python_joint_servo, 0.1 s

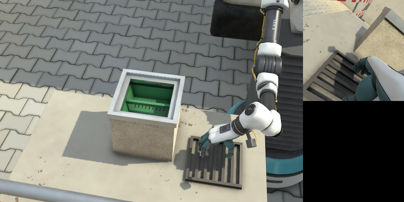R joints 57 1 48 -37 -91 86, 647 -347 52, 7 -1 -100, 3 -100 1, 75, tips 15 2 124, 21 92 125, 4 92 125, -13 93 122, -28 94 108. Torso joints 233. Base. Camera 1473 -439 1145, -69 -12 -72, -18 98 0
arm.servo_j([0.988, 0.016, 0.846, -0.647, -1.591, 1.506])
arm.gripper.move(0.075)
arm.move_thumb(0.015, 0.002, 0.124)
arm.move_index(0.021, 0.092, 0.125)
arm.move_middle(0.004, 0.092, 0.125)
arm.move_ring(-0.013, 0.093, 0.122)
arm.move_little(-0.028, 0.094, 0.108)
torso.move(0.233)
base.move(0.000, 0.000, 0.000)

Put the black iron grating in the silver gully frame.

arm.servo_j([0.980, 0.014, 0.829, -0.646, -1.572, 1.534])
